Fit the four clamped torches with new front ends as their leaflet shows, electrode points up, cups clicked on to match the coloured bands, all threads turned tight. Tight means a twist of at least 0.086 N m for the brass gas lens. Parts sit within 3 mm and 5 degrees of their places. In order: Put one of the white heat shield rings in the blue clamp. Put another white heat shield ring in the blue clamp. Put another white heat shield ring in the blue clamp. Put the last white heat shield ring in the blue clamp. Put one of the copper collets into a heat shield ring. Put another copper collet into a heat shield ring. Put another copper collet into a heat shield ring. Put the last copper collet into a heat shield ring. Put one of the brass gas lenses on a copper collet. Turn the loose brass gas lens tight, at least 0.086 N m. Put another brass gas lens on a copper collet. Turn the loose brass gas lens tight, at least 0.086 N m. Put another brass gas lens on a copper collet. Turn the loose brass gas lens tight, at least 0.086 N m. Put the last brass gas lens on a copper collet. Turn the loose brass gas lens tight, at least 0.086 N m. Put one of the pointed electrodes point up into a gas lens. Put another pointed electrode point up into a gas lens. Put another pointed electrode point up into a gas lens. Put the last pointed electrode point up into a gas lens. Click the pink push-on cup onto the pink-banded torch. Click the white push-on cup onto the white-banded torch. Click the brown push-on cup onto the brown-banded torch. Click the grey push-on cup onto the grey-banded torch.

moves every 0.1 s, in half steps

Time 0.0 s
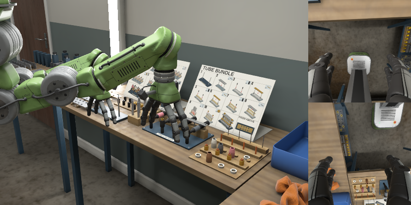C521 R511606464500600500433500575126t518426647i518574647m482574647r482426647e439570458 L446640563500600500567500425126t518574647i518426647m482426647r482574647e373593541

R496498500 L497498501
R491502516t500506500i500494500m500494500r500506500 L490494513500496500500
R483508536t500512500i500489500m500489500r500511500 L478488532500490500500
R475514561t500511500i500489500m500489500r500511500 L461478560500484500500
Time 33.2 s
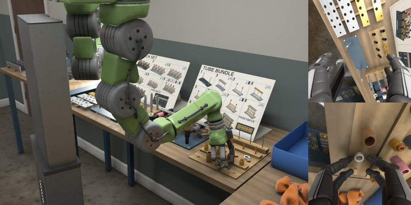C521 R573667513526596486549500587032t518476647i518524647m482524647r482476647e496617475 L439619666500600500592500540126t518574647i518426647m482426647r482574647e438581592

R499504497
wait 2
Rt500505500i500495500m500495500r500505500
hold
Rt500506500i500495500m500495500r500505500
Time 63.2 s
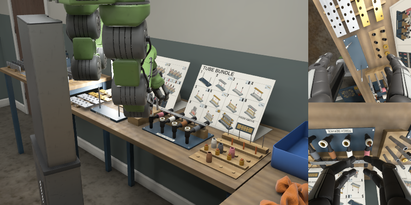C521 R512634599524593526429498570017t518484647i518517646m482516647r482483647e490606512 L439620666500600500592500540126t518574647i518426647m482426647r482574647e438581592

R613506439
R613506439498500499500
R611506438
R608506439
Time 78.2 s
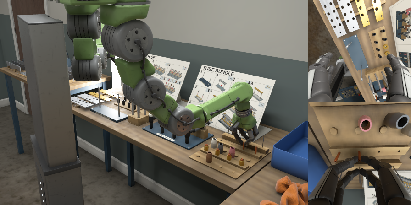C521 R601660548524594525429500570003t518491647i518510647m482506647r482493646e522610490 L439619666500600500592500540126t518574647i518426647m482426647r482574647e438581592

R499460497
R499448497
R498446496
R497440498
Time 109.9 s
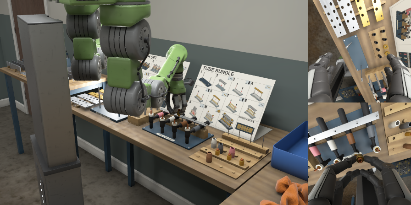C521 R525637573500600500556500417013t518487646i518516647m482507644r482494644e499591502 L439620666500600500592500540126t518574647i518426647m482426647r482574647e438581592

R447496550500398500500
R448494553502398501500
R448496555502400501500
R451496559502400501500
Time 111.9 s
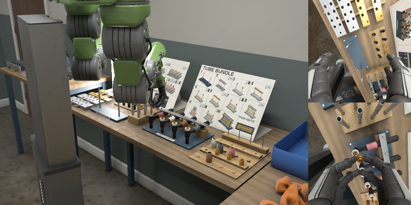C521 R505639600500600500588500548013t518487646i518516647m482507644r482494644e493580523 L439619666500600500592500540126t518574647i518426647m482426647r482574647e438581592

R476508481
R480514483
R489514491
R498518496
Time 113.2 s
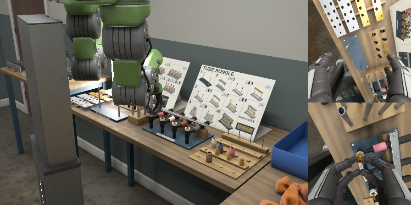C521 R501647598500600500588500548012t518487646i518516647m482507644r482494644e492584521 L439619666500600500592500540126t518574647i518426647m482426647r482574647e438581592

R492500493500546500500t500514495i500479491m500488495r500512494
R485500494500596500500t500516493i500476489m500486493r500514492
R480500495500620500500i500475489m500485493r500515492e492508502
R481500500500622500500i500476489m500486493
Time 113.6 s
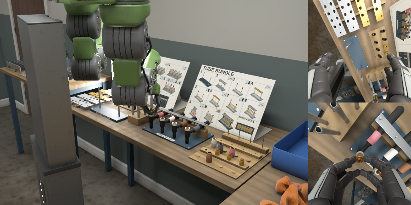C521 R498647597500600500599500486012t518488647i518515646m482506644r482495644e491586520 L439619666500600500592500540126t518574647i518426647m482426647r482574647e438581592

R481500505500624500500r500514493
R483500509500624500500
R487500511500624500500
R490500513500622500500t500515493i500477489m500487493r500513493
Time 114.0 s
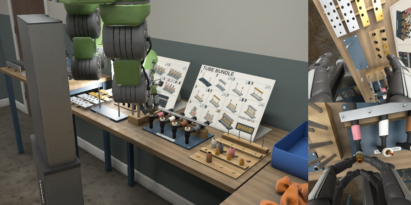C521 R495647600500600500553500415012t518487647i518515646m482506644r482495644e489588522 L439620666500600500592500540126t518574647i518426647m482426647r482574647e438581592

R494500515500622500500
R498500515500622500500
R502500515500622500500
R507500516502624501500
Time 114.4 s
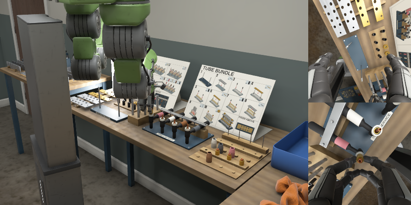C521 R495647604500600500470500405012t518488647i518515646m482506643r482495644e489589526 L439620666500600500592500540126t518574647i518426647m482426647r482574647e438581592

R511500513502624501500
R513500510500622500500t500516493i500476489m500486493r500514493
R517500507500622500500
R519500504500624500500
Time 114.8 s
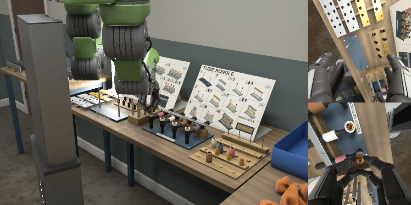C521 R498647606500600500408500462012t518488647i518515646m482506643r482495644e491590529 L439620666500600500592500540126t518574647i518426647m482426647r482574647e438581592

R520500498500624500500
R519500495500622500500
R518500490501622498500
R517500487501624498500
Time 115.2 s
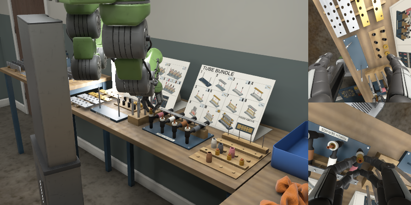C521 R502647606500600500411500546012t518488647i518515646m482506643r482495644e492591529 L439620666500600500592500540126t518574647i518426647m482426647r482574647e438581592

R515500483502622501500
R511500481502622501500
R506500478500622500500
R503500476500622500500
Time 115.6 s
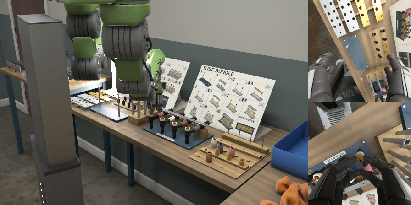C521 R504647602500600500477500597012t518488647i518515646m482506643r482495644e493595527 L439619666500600500592500540126t518574647i518426647m482426647r482574647e438581592

R500500477500624500500i500477489m500487493r500513493
R494500478500624500500
R490500478500622500500
R488500481500614500500t500511495i500483493m500490495r500510495
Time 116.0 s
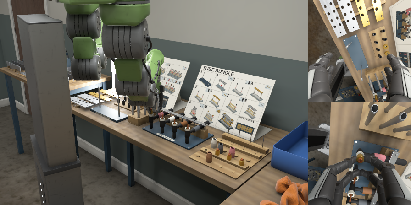C521 R503647599500600500551500586012t518488646i518516646m482506643r482495644e493599523 L439619666500600500592500540126t518574647i518426647m482426647r482574647e438581592

R491500488500574500500t500504499i500494498m500497499r500503499
R496500495500530500500t500499500i500499500m500501500r500499500
R499500497t500498500i500501500m500501500r500499500
Rt500498500i500501500m500502500r500498500
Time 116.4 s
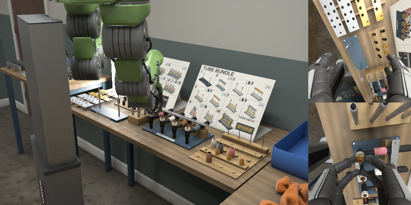C521 R502648598500600500576500564016t518486647i518517647m482508644r482493644e492600522 L439619666500600500592500540126t518574647i518426647m482426647r482574647e438581592

Rt500498500i500502500m500502500r500498500
Rt500495500i500505500m500506501r500493501
Rm500508502r500491502
Ri500502500m500508502r500491502
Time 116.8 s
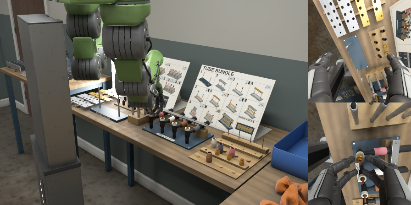C521 R502648598500600500576500565024t518481647i518521647m482513645r482488645e492600522 L439620666500600500592500540126t518574647i518426647m482426647r482574647e438581592

Ri500499500m500506502
R499498497500492500500i500498500m500504501r500496501
R505498503500450500500
R509498508500406500500
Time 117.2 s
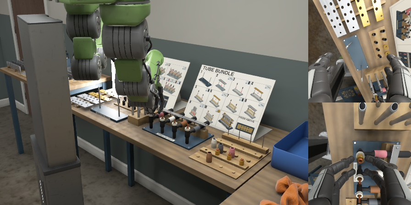C521 R503648599500600500560500580024t518481647i518520647m482519647r482481647e492600523 L439619666500600500592500540126t518574647i518426647m482426647r482574647e438581592

R509498512500380500500
R505498515500376500500
R501498517500374500500
R497498517500374500500
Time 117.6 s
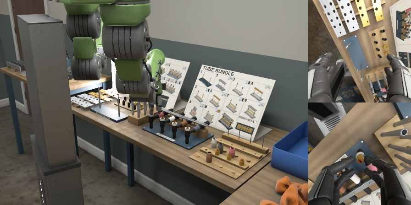C521 R504648602500600500476500597024t518481647i518520647m482519647r482481647e493596526 L439619666500600500592500540126t518574647i518426647m482426647r482574647e438581592

R494498515500374500500
R490498513500374500500
R487498511502374501500
R482498508502374501500
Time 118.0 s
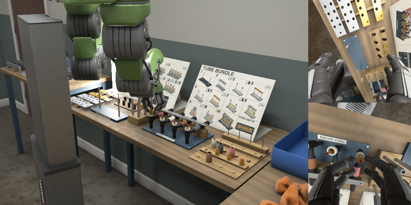C521 R502648606500600500410500543024t518481647i518520647m482519647r482481647e493592529 L439620666500600500592500540126t518574647i518426647m482426647r482574647e438581592

R480498502501376498500
R480498498501376498500
R480498495500376500500
R479498492500374500500
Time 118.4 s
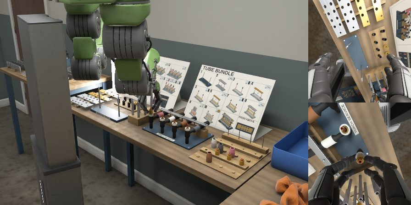C521 R498647606500600500410500457024t518481647i518520647m482519647r482481647e491591529 L439619666500600500592500540126t518574647i518426647m482426647r482574647e438581592

R482500487500374500500
R487500483500374500500
R489498479500374500500
R492498479500374500500
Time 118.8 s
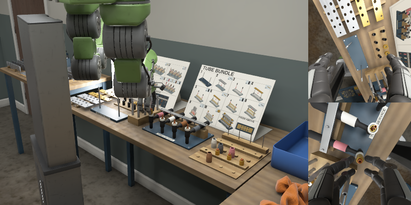C521 R495648603500600500477500403024t518480647i518520647m482519647r482481647e489591526 L439620666500600500592500540126t518574647i518426647m482426647r482574647e438581592

R497498477500376500500
R502498478500376500500
R506498478500374500500
R508498482500374500500
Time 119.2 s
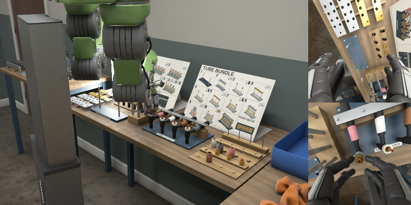C521 R496647599500600500561500420024t518480647i518520647m482519647r482481647e489591522 L439619666500600500592500540126t518574647i518426647m482426647r482574647e438581592

R512498484500374500500
R515500486500374500500
R518500490500374500500
R517498494500376500500
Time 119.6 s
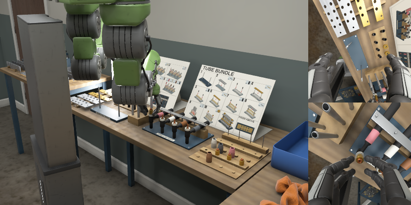C521 R499648597500600500600500497024t518480647i518520647m482519647r482481647e491589520 L439619666500600500592500540126t518574647i518426647m482426647r482574647e438581592

R517498499500386500500
R518498501500396500500
R512498503500420500500t500505500i500494500m500495500r500505500
R504498500501456498500
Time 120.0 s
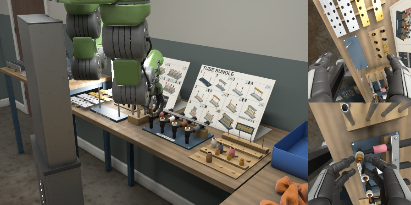C521 R502648598500600500581500558019t518483647i518517647m482517647r482483647e492585521 L439620666500600500592500540126t518574647i518426647m482426647r482574647e438581592

R501498498t500503499i500496499m500497499r500504499
Rt500508497i500489496m500490496r500510496
Rt500513495i500482492m500483493r500517493
Rt500515494i500479491m500481492r500519492
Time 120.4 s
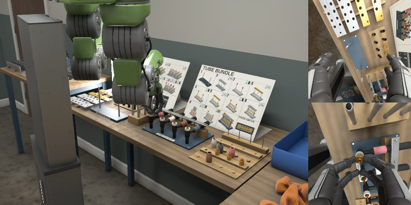C521 R502648598500600500580500560013t518486646i518515646m482506643r482494643e492584521 L439619666500600500592500540126t518574647i518426647m482426647r482574647e438581592

Rt500513494i500481491m500489495r500511495
Rt500510495i500485493m500494497r500506497
Rt500507497i500488495m500497499r500503499
Rt500506498i500490496m500499500r500501500
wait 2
R492498493500548500500t500506498i500491497m500499500r500501500e497488501 Le501502503
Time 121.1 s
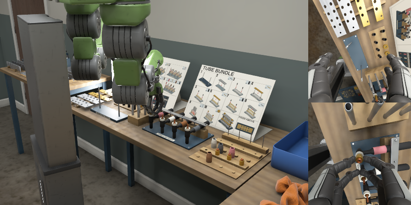C521 R502648598500600500580500560013t518485646i518514646m482507644r482493644e492584521 L439619666500600500592500540126t518574647i518426647m482426647r482574647e438581592

R485498491500598500500t500505498i500493497m500501500r500499500
R479498492500624500500i500494498
R480498495502626501500t501504498i500495498m500502500r500498500
R481498500502626501500r500499500
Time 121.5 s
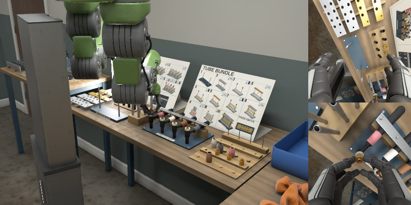C521 R499648597500600500599500487014t518485646i518515646m482508644r482492644e491585520 L439620666500600500592500540126t518574647i518426647m482426647r482574647e438581592

R483498506500626500500t500506498i500491497m500499500r500501500
R485498510500626500500t500509497i500488496m500494498r500506498
R488498512500626500500t500511495i500484493m500491496r500509496
R492498514500626500500t500510496i500486494m500493497r500507497
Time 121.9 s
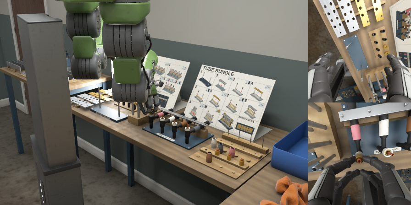C521 R495648599500600500553500415013t518486646i518514646m482507643r482494643e489588522 L439619666500600500592500540126t518574647i518426647m482426647r482574647e438581592

R495498516501626498500i500487495m500495498r500505498
R500498516501626498500t500509497i500489496m500496499r500503499
R502498515500626500500t500508497m500497499
R508498514500626500500i500490496m500498499r500502499
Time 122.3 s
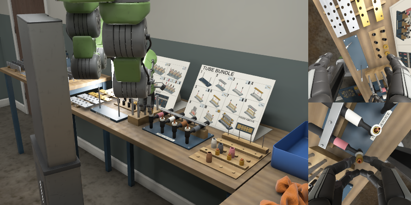C521 R495648603500600500468500405013t518486646i518514646m482507644r482494644e489589526 L439620666500600500592500540126t518574647i518426647m482426647r482574647e438581592

R512498512500626500500t501507498i500491497m500499500r500501500
R514498508501626498500t501506498i500493497m500500501r500499500
R516498505501626498500t501505499i500493498m500501501
R519498500502626501500t500504499i500494499m500502501r500498501
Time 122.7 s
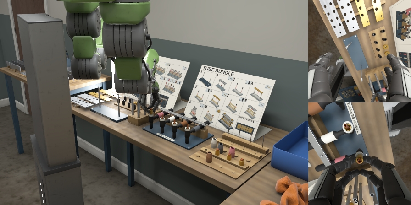C521 R498648606500600500406500466014t519485647i518515646m482508645r482493644e491589529 L439620666500600500592500540126t518574647i518426647m482426647r482574647e438581592

R519498495502626501500t500503499i500496499m500503501r500497501
R518500492500626500500m500503501
R516500489500626500500t500502499i500496499m500503501r500497501
R515498486500626500500i500497499
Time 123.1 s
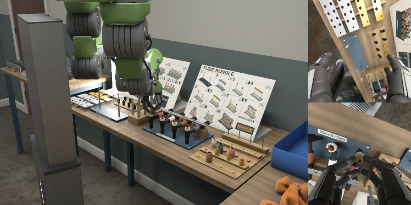C521 R502648606500600500414500551014t518485647i518516647m482511646r482490645e492591529 L439619666500600500592500540126t518574647i518426647m482426647r482574647e438581592

R511498481500626500500m500502500r500498501
R508498479500626500500
R504500477500626500500m500501500
R502500478500624500500i500495498m500499500r500501500
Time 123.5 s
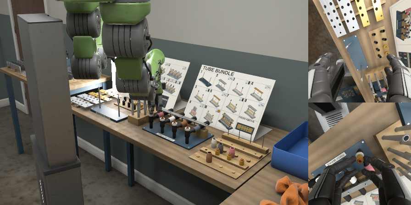C521 R504648602500600500486500599015t518485647i518516647m482512646r482488646e493595526 L439620666500600500592500540126t518574647i518426647m482426647r482574647e438581592

R497500477500624500500t500503499i500493498m500498499r500502499
R493498480500626500500t500503499i500493497m500497499r500503499
R490498482500618500500i500495498m500498499r500502499
R493498489500576500500t500501500i500499500m500501501r500499501
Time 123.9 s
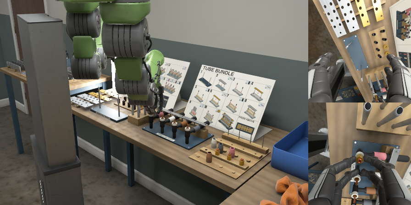C521 R503648599500600500560500580014t518486646i518515647m482510645r482490645e492599523 L439620666500600500592500540126t518574647i518426647m482426647r482574647e438581592

R497498493500530500500t500499500i500501500m500502501r500498501
Rt500499500i500502500m500503501r500497501
Rt500498500i500503500m500504500r500496500
Rt500497500i500503500m500504500r500496500
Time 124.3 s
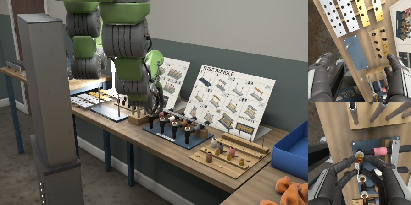C521 R502648598500600500576500565018t518484647i518517647m482513646r482488646e492599523 L439619666500600500592500540126t518574647i518426647m482426647r482574647e438581592

Rt500497500i500503500m500504500r500496500
Rm500504501r500495501
Rm500504501
hold
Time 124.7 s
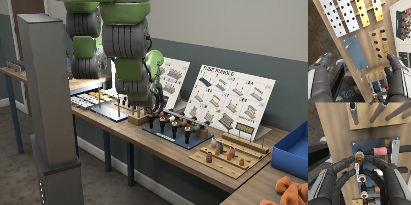C521 R502648598500600500576500565023t518481647i518520647m482517646r482483646e492599523 L439619666500600500592500540126t518574647i518426647m482426647r482574647e438581592

R499498497500492500500i500499500r500498500
R503498502500452500500
R508498510500406500500
R508498514500382500500
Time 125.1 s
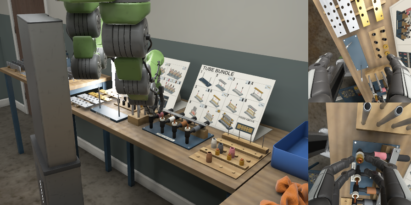C521 R503648599500600500560500580023t518481647i518519647m482519647r482481646e493598524 L439619666500600500592500540126t518574647i518426647m482426647r482574647e438581592

R504498516500376500500
R500498516500374500500
R495498516502374501500
R492498514502376501500
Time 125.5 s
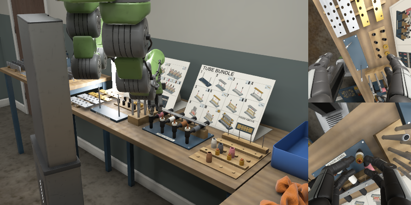C521 R504648603500600499466500594022t518481647i518519647m482519647r482481646e493594527 L439620666500600500592500540126t518574647i518426647m482426647r482574647e438581592

R488496512503376499500
R485498510501376498500
R483500506500374500500
R482498503500374500500
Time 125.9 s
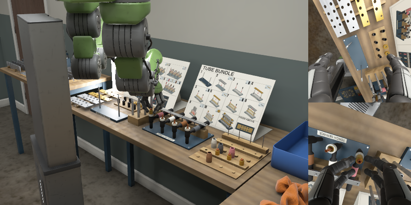C521 R501648606500600500406500534022t518481647i518519647m482519647r482481646e492591529 L439619666500600500592500540126t518574647i518426647m482426647r482574647e438581592

R480498498500374500500
R481498493500376500500
R481498489500376500500
R483498485500376500500
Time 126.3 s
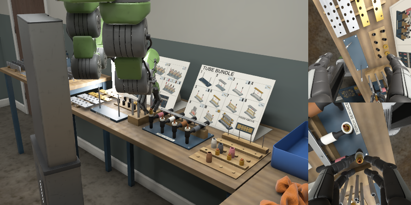C521 R497648606500600500414500449022t518481647i518519647m482519647r482481646e490590529 L439619666500600500592500540126t518574647i518426647m482426647r482574647e438581592

R487498483500374500500
R491498480500374500500
R494500478500376500500
R497498477500376500500
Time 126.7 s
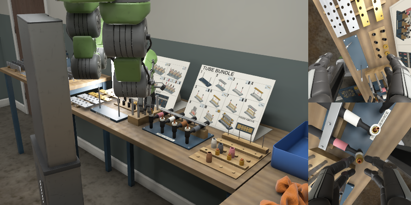C521 R495648602500600500485500401022t518481647i518519647m482519647r482481646e489590525 L439619666500600500592500540126t518574647i518426647m482426647r482574647e438581592

R502498478500374500500
R506498478500374500500
R510498480500376500500
R512500484500376500500
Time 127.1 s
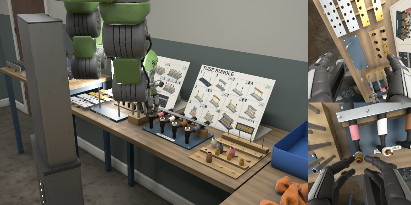C521 R496648598500600500567500426022t518481647i518519647m482519647r482481646e489590521 L439619666500600500592500540126t518574647i518426647m482426647r482574647e438581592

R516498489500376500500
R517498491500376500500
R519498495500374500500
R519500500500374500500
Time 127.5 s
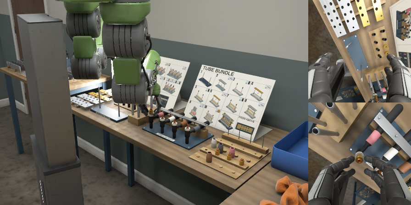C521 R500648597500600500600500505022t518481647i518519647m482519647r482481646e491587520 L439619666500600500592500540126t518574647i518426647m482426647r482574647e438581592

R517498503500384500500t500503500i500497500m500497500r500502500
R509498501500424500500t500505500i500495500m500495500r500505500
R503498499
R499498497500494500500t500502499i500496499m500497499r500503499
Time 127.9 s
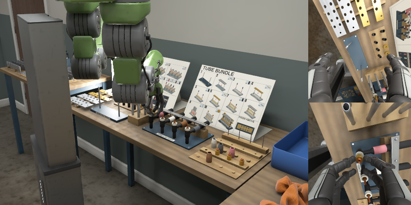C521 R502648598500600500582500557016t518484647i518516647m482515647r482484647e492584521 L439620666500600500592500540126t518574647i518426647m482426647r482574647e438581592

Rt500507496i500489495m500490496r500509496
Rt500512494i500482492m500484493r500515493
Rt500512495r500514494
Rt500513495i500480491m500489495r500511495
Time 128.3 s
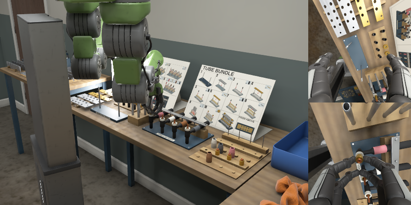C521 R502648598500600500582500558012t518486646i518514646m482505643r482493642e492584521 L439620666500600500592500540126t518574647i518426647m482426647r482574647e438581592

hold
Rt500514495
Rt500513495i500482492m500492496r500508497
Rt500511495i500483493m500493497r500507497
Rt500510496i500485494m500496498r500505498
Rt500508497i500488495m500498499r500503499
Rt500507497i500489496m500499500r500501500
Ri500490496m500499500
Rt500506498i500491497m500499500r500500501
Rm500499500r500499500
Ri500492497m500501500
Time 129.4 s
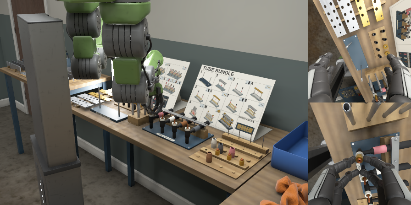C521 R502648598500600500582500557013t518486647i518515646m482507644r482492644e492584521 L439619666500600500592500540126t518574647i518426647m482426647r482574647e438581592

R496498495500526500500t500505498i500493497r500499500
R489498491500572500500i500494498m500502501r500498501
R485498491500608500500
R482498494500622500500i500492497m500499500r500501500
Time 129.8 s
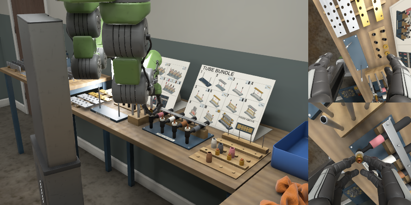C521 R500648597500600500600500508014t518485647i518515646m482508644r482490644e491586520 L439619666500600500592500540126t518574647i518426647m482426647r482574647e438581592

R482498499500622500500
R482498503501622498500m500499499r500501499
R484498507501622498500i500493498
R485498510500624500500
